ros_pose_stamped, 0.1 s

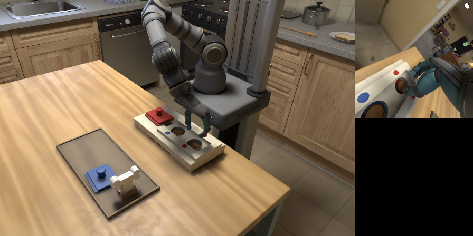R 378 253 82, 0 0 -100, -19 98 0, 35, tips 12 15 104, 19 63 106, 4 62 105. Base. Camera 846 709 565, -54 -63 -56, -77 64 2
pose: {position: {x: 0.3783, y: 0.2530, z: 0.0817}, orientation: {x: -0.095, y: 0.995, z: -0.001, w: 0.002}}
gripper: {position: 0.0349}
thumb: {thumb_x: 0.0120, thumb_y: 0.0150, thumb_z: 0.1043}
index: {index_x: 0.0191, index_y: 0.0630, index_z: 0.1061}
middle: {middle_x: 0.0035, middle_y: 0.0620, middle_z: 0.1053}
base: {forward: 0.0000, left: 0.0000, turn_left: 0.000}

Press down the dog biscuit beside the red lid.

pose: {position: {x: 0.3777, y: 0.2528, z: 0.0822}, orientation: {x: -0.096, y: 0.995, z: -0.001, w: 0.002}}
thumb: {thumb_x: 0.0130, thumb_y: 0.0154, thumb_z: 0.1043}
index: {index_x: 0.0176, index_y: 0.0629, index_z: 0.1056}
middle: {middle_x: 0.0036, middle_y: 0.0627, middle_z: 0.1053}
base: {forward: 0.0001, left: 0.0000, turn_left: 0.000}
